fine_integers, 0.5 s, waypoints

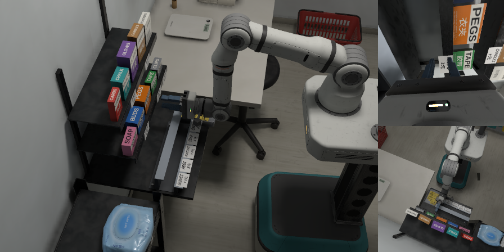R 695 -26 136, 99 -10 0, 0 0 100, 32. Camera 487 1201 1446, 6 -65 -76, -100 -9 0
69466,-2637,13593,12558,11312,11325,3200

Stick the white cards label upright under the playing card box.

66412,-2382,13346,13021,11709,11089,2900
